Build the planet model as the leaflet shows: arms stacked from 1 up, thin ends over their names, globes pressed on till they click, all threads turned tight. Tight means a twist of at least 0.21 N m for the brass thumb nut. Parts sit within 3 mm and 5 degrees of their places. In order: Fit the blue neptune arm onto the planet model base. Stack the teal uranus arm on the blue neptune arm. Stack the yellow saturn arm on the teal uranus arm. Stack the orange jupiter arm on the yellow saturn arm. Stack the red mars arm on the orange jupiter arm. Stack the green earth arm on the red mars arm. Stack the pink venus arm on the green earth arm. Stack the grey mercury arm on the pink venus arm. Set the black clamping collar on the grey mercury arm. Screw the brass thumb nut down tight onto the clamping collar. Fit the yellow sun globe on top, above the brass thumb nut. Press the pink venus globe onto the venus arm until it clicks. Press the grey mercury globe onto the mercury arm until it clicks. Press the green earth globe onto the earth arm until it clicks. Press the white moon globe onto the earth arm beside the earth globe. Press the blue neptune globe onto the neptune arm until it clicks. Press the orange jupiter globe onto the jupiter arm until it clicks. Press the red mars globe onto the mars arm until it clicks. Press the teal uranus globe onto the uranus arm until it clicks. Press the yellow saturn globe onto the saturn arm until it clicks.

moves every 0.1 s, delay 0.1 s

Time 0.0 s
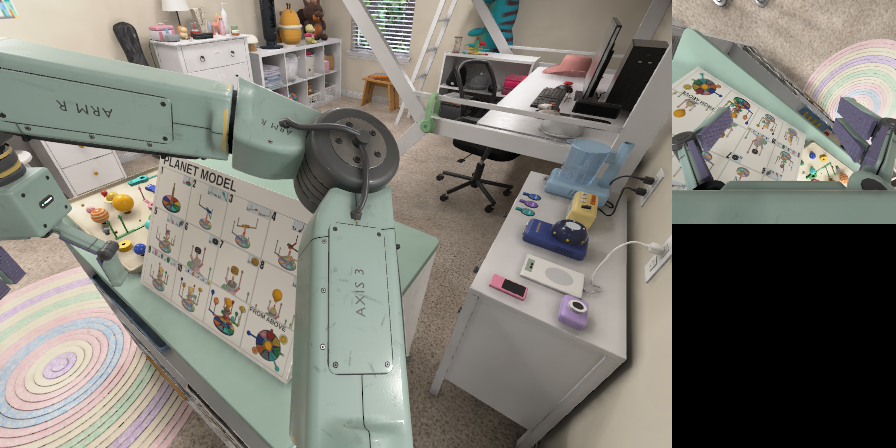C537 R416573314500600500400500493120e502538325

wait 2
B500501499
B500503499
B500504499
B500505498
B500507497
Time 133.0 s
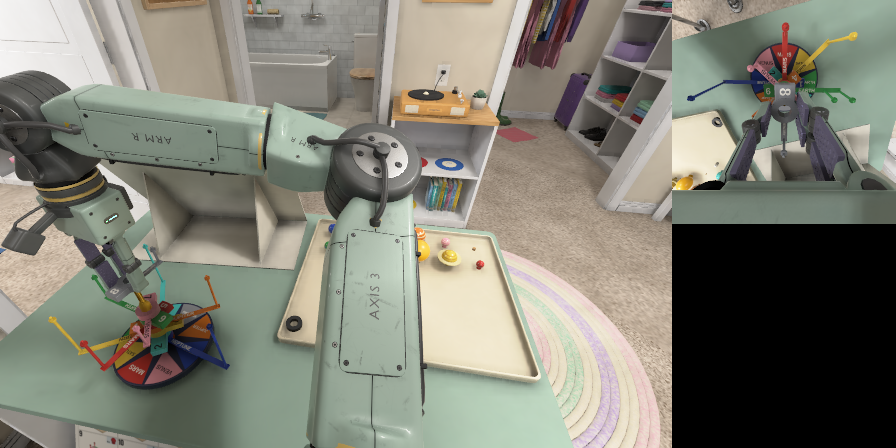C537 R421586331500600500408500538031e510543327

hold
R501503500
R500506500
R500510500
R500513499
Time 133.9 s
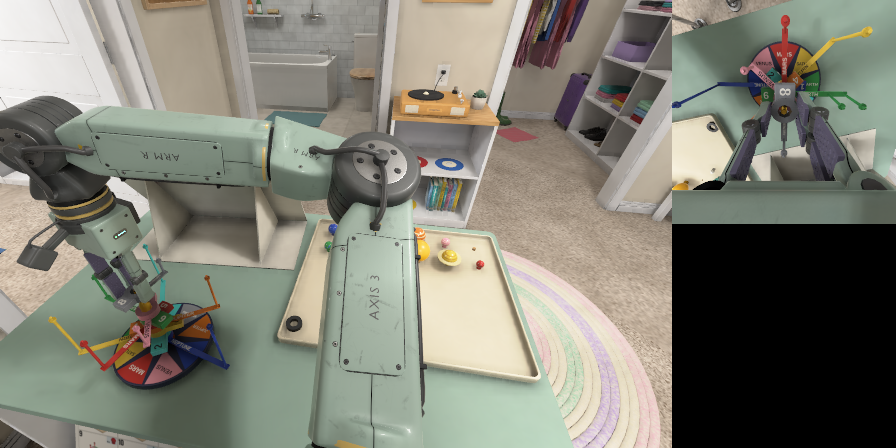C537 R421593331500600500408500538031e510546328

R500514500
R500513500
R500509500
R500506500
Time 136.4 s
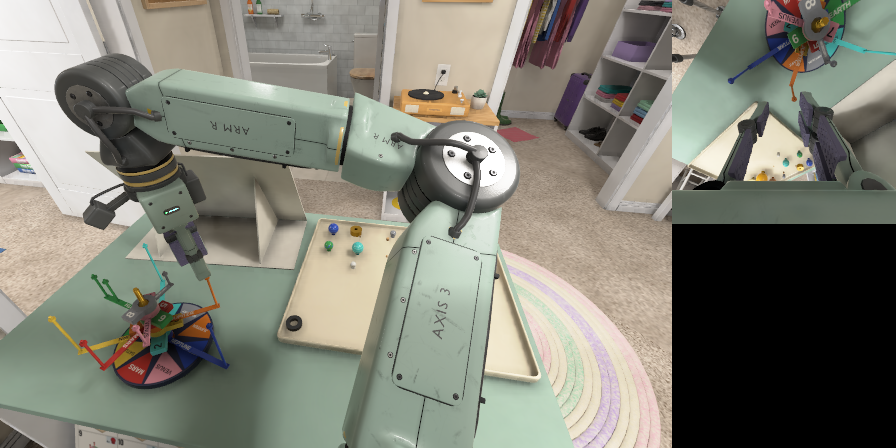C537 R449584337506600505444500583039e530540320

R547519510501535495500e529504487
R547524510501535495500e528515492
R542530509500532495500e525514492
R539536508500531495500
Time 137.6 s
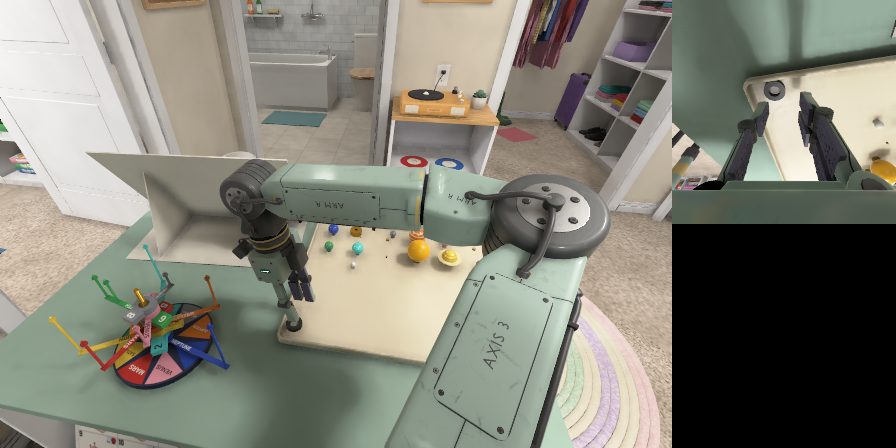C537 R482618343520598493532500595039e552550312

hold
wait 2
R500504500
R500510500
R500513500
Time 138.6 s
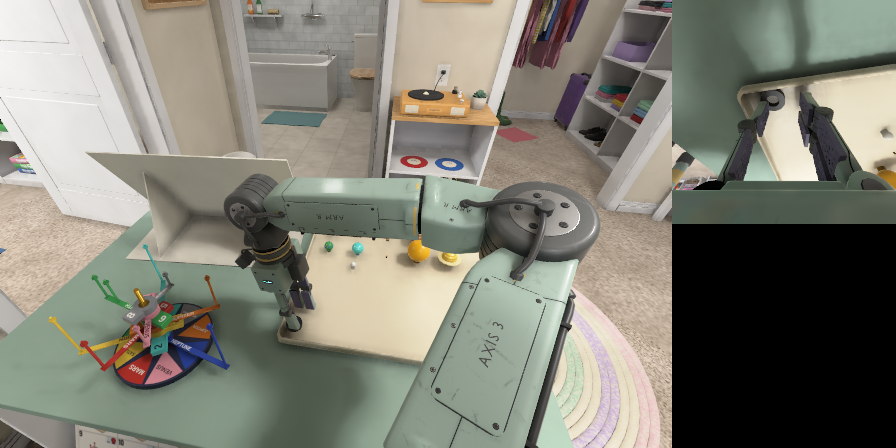C537 R482624343520598494532500595039e552553313

R505502503
R507502504500501500500
R507501504
R504495502500500501500
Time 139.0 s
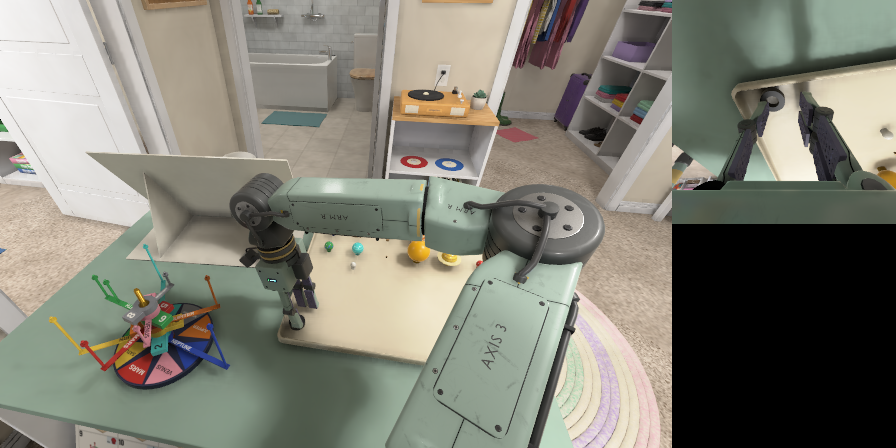C537 R483625344520598493532500595039e553553312

R502487500501500502500
R499480498503500506500
R497480497504500510500
R496489494504500511500
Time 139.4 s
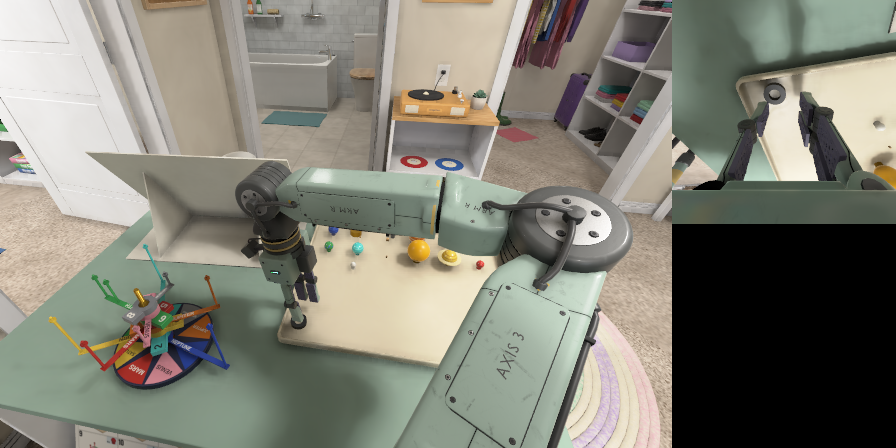C537 R484618344513599496532500595039e556552309

R495500492503500510507
R496506494502500507500
R499508498501500504500
R500506499
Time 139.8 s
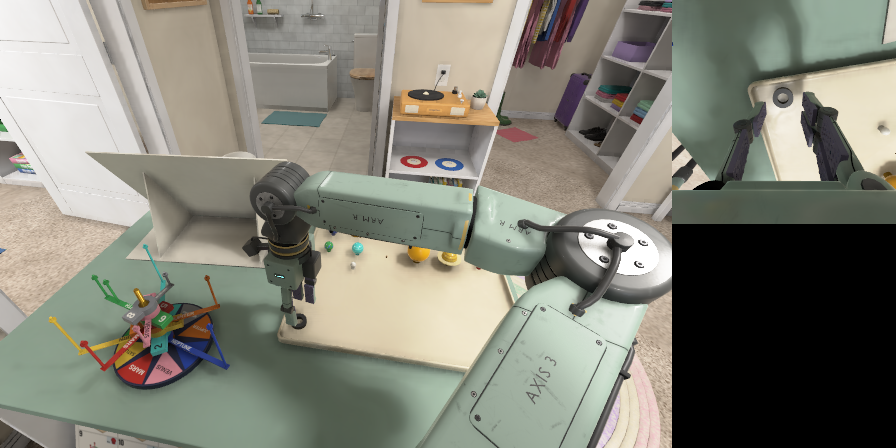C537 R482618342501600500532500595046e563555304

R500502500
hold
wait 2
R500503500
R499508500
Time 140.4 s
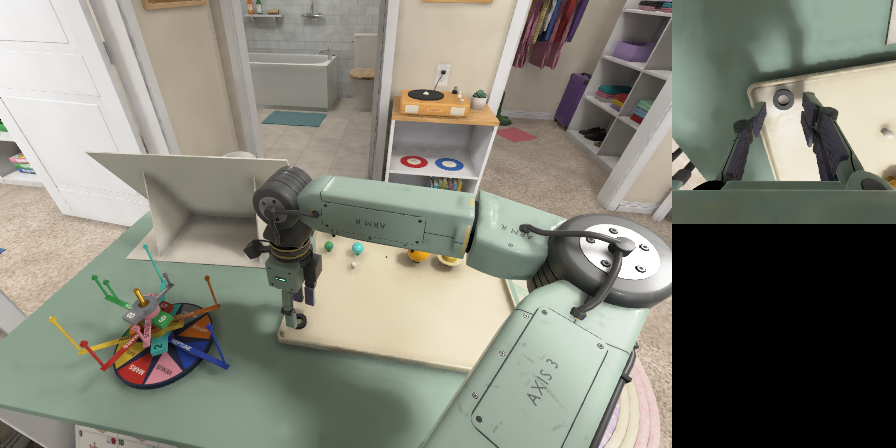C537 R482619342500600500532500595046e564556303

R498513500
R499515500
R500512500
R500508499
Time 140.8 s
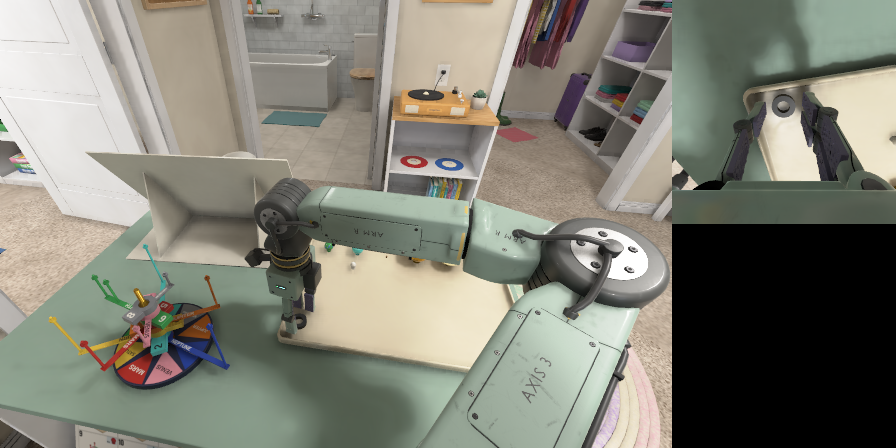C537 R482625342500600500533500595046e564558304

hold
R500502500
hold
R500500500500500500481
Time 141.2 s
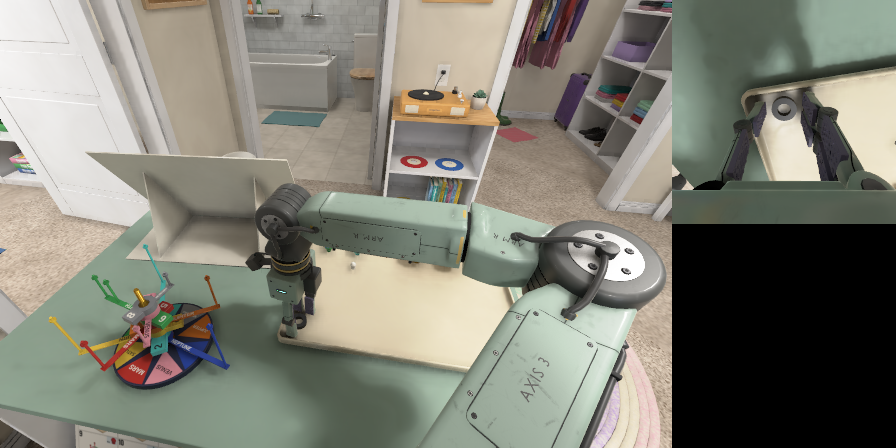C537 R482626342500600500532500595046e564559304

hold
hold
hold
hold
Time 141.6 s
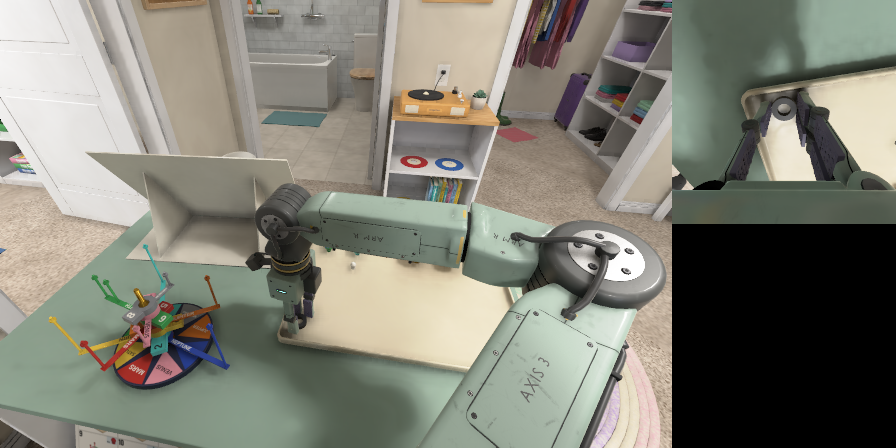C537 R482626342500600500532500595030e564559304

hold
hold
R500500500500500500495
hold
hold
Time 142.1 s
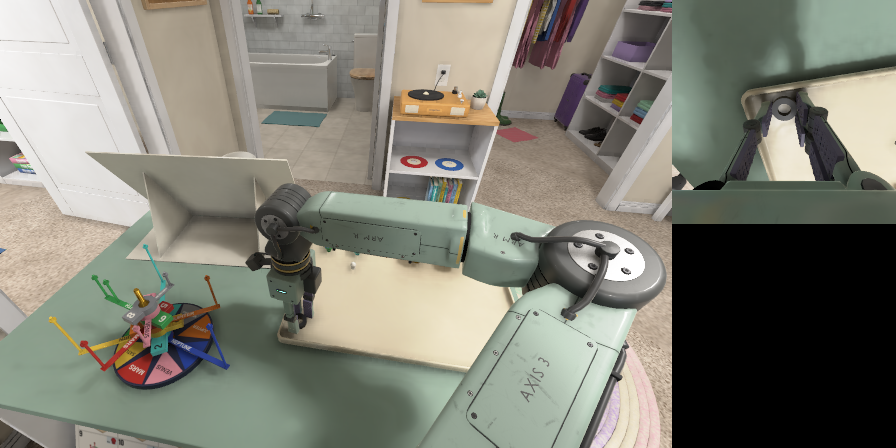C537 R482626342500600500532500595030e564559304

hold
hold
R500495500
R500488500
R499477500
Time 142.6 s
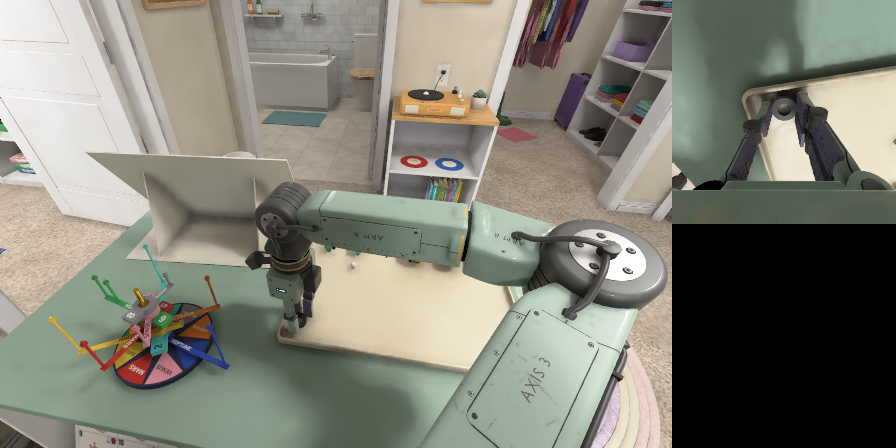C537 R482625341500600500532500595030e564559304

R498468500
R494457499
R489450498500499500500
R481450497
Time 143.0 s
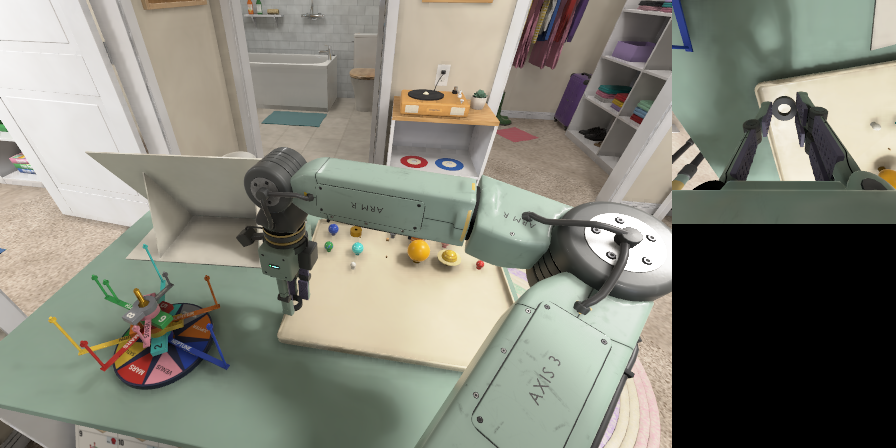C537 R481612341500600500533500595030e563553303

R474454496
R466462494e472489520
R460470493499499500500e467498527
R452479492e460493526
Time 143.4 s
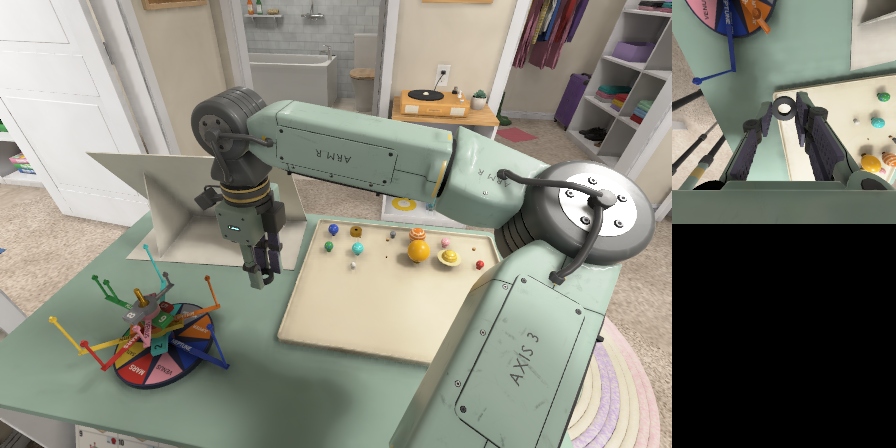C537 R468591339500600500531500595030e554544307

R446486491500499500500e455487522
R442491490501499500500e450498527
R442495490e449505527
R445499491500499501500
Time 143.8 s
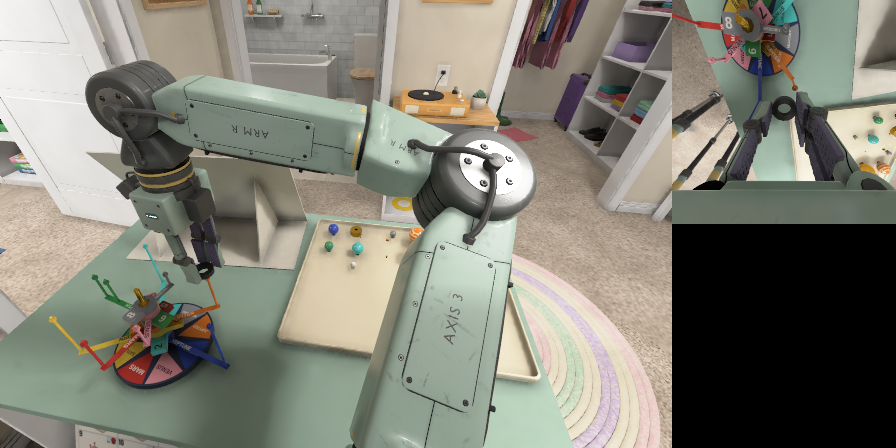C537 R444585335500600500530500595030e534541319

R453500491
R461502493
R470504495
R481506497
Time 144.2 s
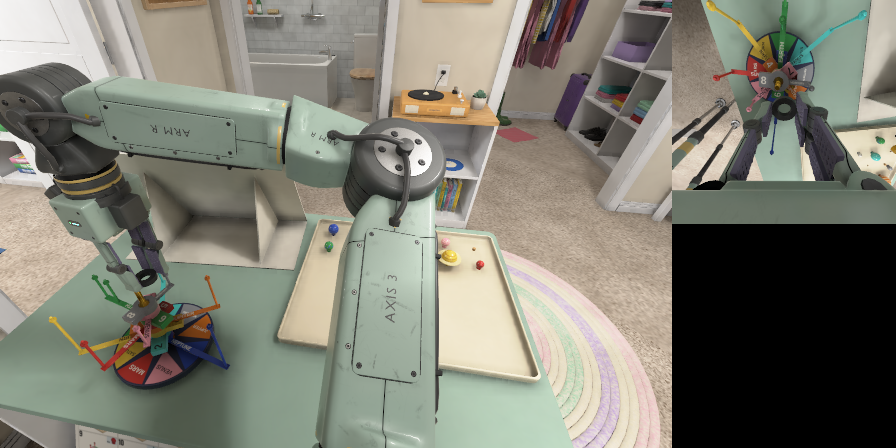C537 R427585332500600500529500596030e515541325

R489505498
R496503500
R499501500
hold
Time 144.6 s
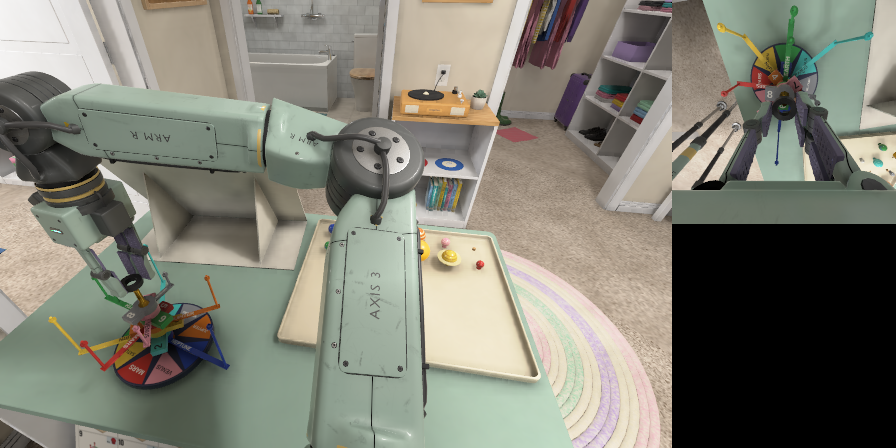C537 R421587331500600500529500596030e510541326

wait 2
R500503500
R500507500
R500511500
R500513500
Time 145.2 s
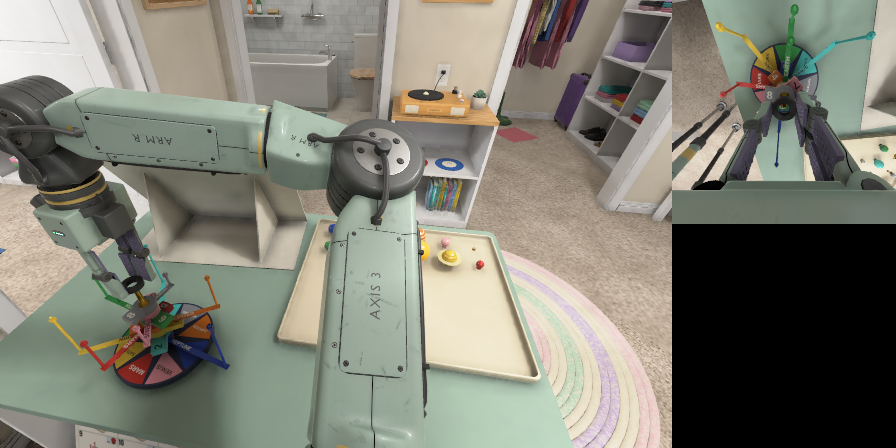C537 R421588331500600500529500596030e510542326

R500514500
R500514500
R500513500
R500512500
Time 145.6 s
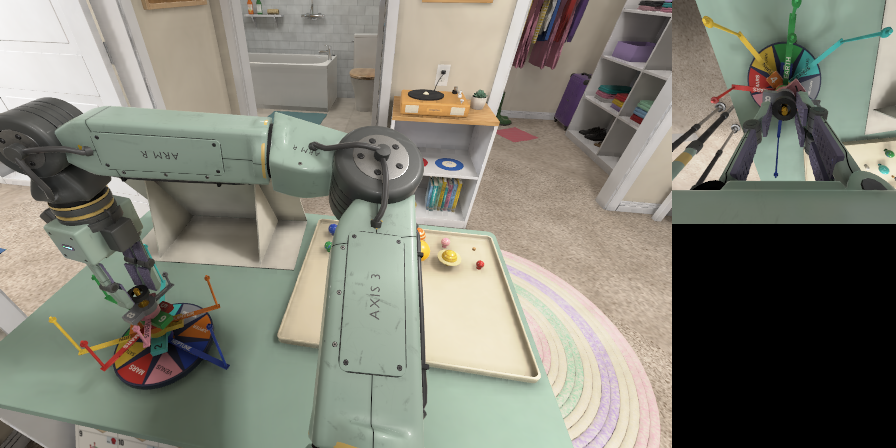C537 R421594331500600500529500596030e511544327

R500509500
R500506500
R500503500
hold
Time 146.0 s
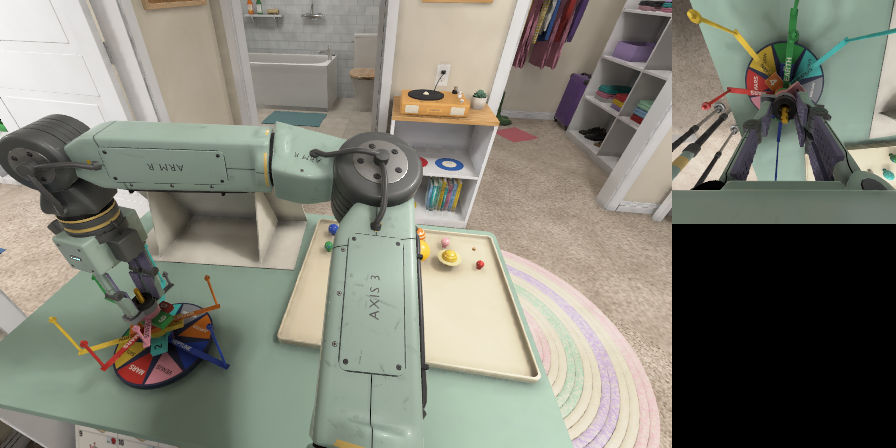C537 R421598331500600500529500596030e511546328

hold
R500501500500500500510
hold
hold
hold
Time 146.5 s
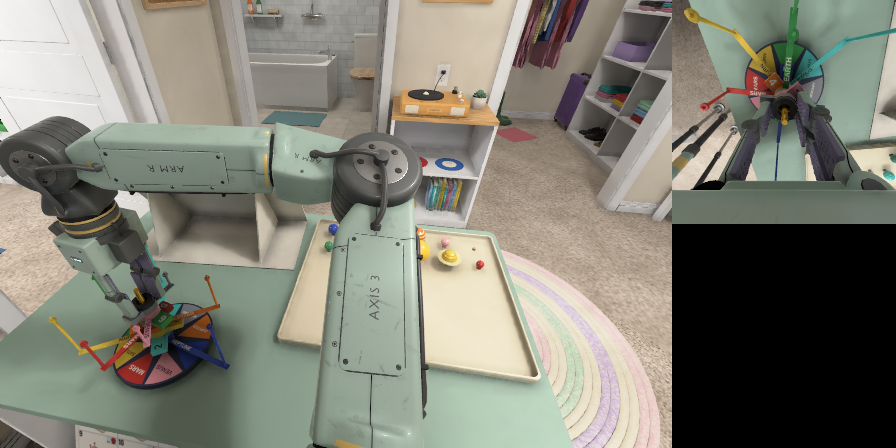C537 R421598331500600500529500596036e511546328

hold
hold
R500495500
R501489500
R503481500
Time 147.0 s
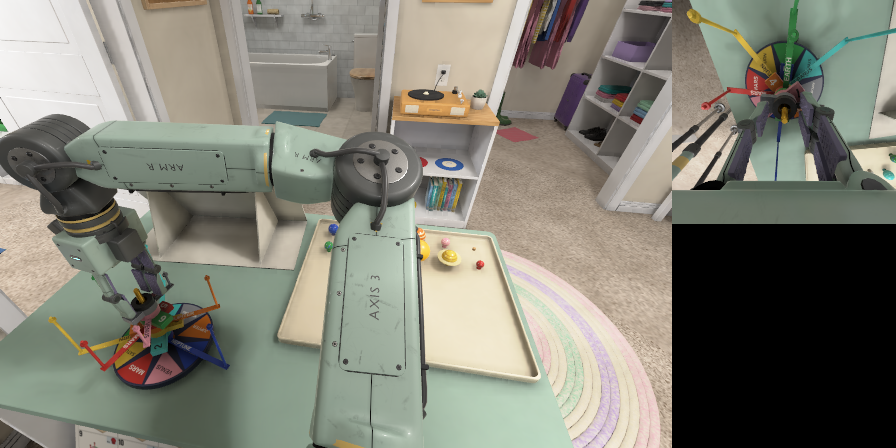C537 R421597331500600500529500596040e511546328

R506477501500499500506
R515478503500497500500
R527485505500495499500
R539492508500490500500
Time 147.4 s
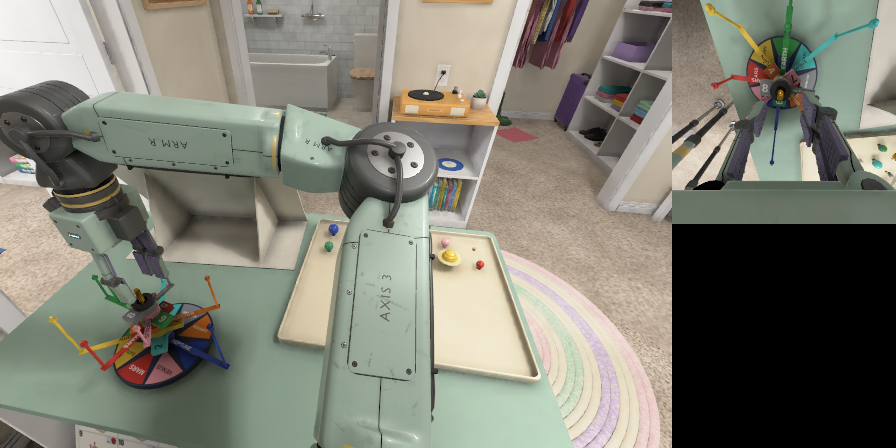C537 R426588332500600500526500597046e514542326

R548498512500484500500
R554504515500480500500
R555508518500477499500
R552511520500475499500e541518487
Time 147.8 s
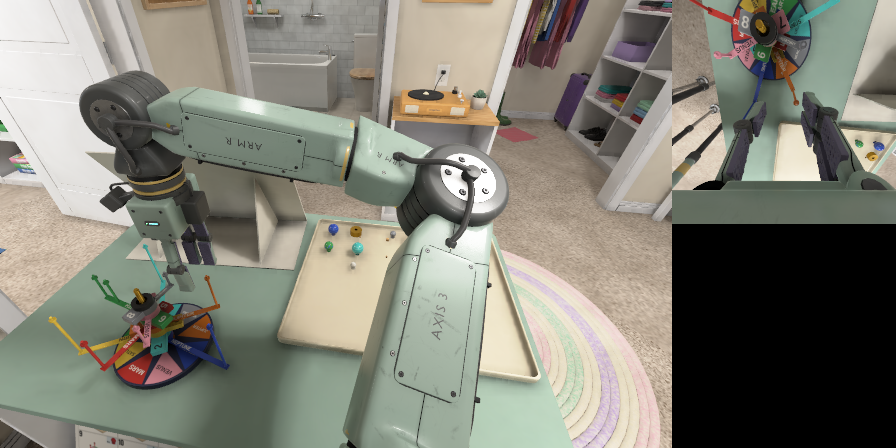C537 R447588337499600501502499600046e531547323

R550513523499473499500e538514484
R549514525499471499500e534507481
R546514528500471499500e529506482
R543514530501471500500e524504483
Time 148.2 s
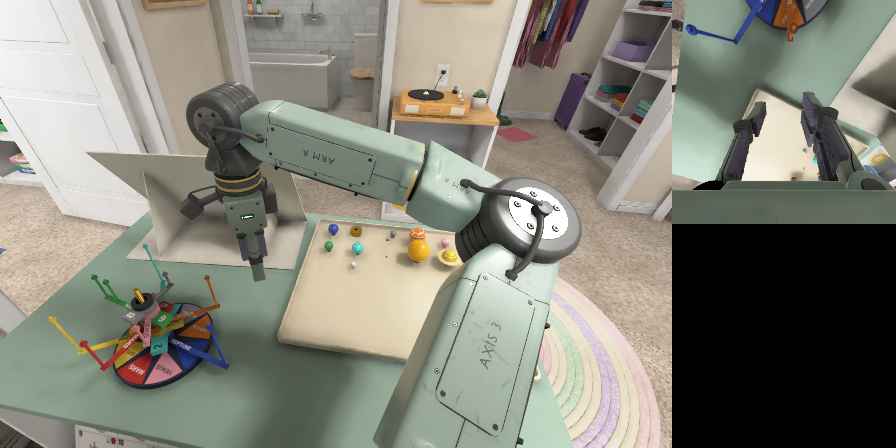C537 R468593347500600499462500592046e548553316

R542515532500470500500e520506486
R540514535500470499500e514511492
R538514538501470499500e509508495
R535514540501471500500e504502497
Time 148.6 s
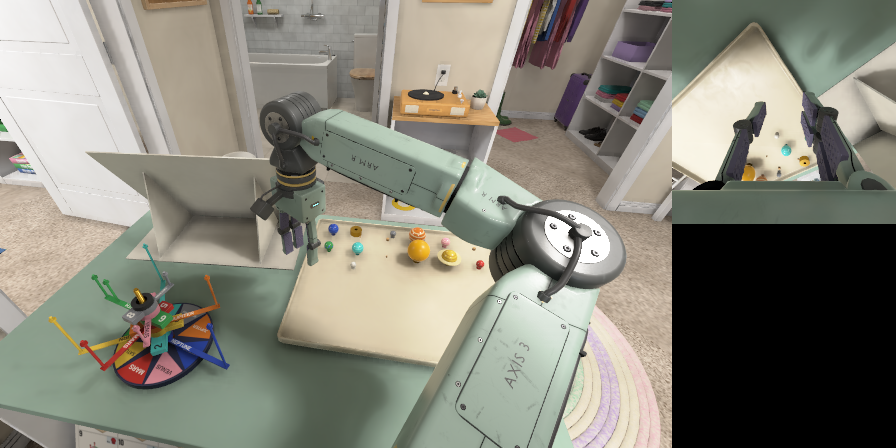C537 R486600362500600499426500567046e557557310

R533514542501471500500e500506502
R532515545501472499500
R528515546501474499500
R526515549501476500500
